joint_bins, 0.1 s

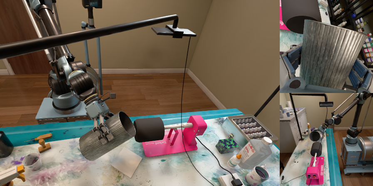R joints -27 -6 122 13 36 -57, 803 313 165, 65 48 -58, 76 -39 53, 114. Camera 1175 284 679, -76 23 -61, 21 97 11

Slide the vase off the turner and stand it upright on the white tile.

132 131 133 153 125 114 212
